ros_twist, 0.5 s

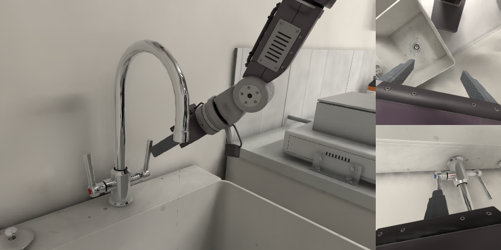R 609 -483 426, 71 -34 -61, 43 90 0, 0. L 405 -26 739, 0 0 -100, 0 100 0, 110. Camera 526 157 680, 3 -96 -29, -100 -4 5

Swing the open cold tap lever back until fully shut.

right_twist: {linear: {x: 0.004, y: -0.005, z: 0.001}, angular: {x: 0.01, y: 0.02, z: 0.00}}
right_gripper: {position: 0.000}
left_twist: {linear: {x: 0.000, y: 0.000, z: 0.000}, angular: {x: 0.00, y: 0.00, z: 0.00}}
left_gripper: {position: 0.110}
